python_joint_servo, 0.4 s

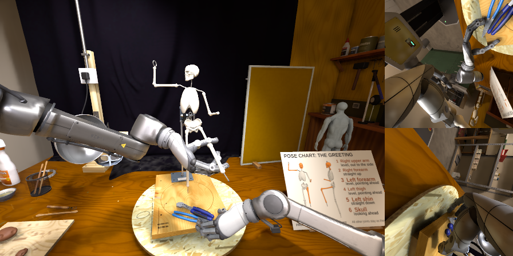R joints 48 56 -49 103 -76 43 63, 598 -73 71, 73 44 -53, -61 76 -20, 79, tips 11 4 133, 24 96 135, -6 102 134, -15 92 132. L joints 121 52 -124 101 31 54 -54, 569 -77 342, 21 -98 0, 80 17 57, 51, tips 10 0 135, 25 -83 136, 5 -50 124, -3 -94 135. Torso joints 554. Base. Head 0 15. Camera 142 0 542, 97 0 -26, 0 -100 0
right.servo_j([0.837, 0.983, -0.858, 1.805, -1.335, 0.754, 1.092])
right.gripper.move(0.079)
right.move_thumb(0.011, 0.004, 0.133)
right.move_index(0.024, 0.096, 0.135)
right.move_middle(-0.006, 0.102, 0.134)
right.move_ring(-0.015, 0.092, 0.132)
left.servo_j([2.114, 0.910, -2.164, 1.764, 0.547, 0.949, -0.951])
left.gripper.move(0.051)
left.move_thumb(0.010, 0.000, 0.135)
left.move_index(0.025, -0.083, 0.136)
left.move_middle(0.005, -0.050, 0.124)
left.move_ring(-0.003, -0.094, 0.135)
torso.move(0.554)
base.move(0.000, 0.000, 0.000)
head.move(-0.001, 0.262)

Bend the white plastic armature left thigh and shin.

right.servo_j([0.869, 0.981, -0.902, 1.790, -1.401, 0.774, 1.127])
right.gripper.move(0.064)
right.move_index(0.024, 0.098, 0.135)
right.move_middle(0.015, 0.080, 0.134)
right.move_ring(-0.013, 0.099, 0.131)
left.servo_j([2.042, 0.871, -2.148, 1.718, 0.688, 1.117, -0.768])
left.gripper.move(0.036)
left.move_thumb(0.015, -0.031, 0.136)
left.move_index(0.025, -0.083, 0.135)
left.move_middle(0.005, -0.042, 0.122)
left.move_ring(-0.014, -0.071, 0.135)
torso.move(0.553)
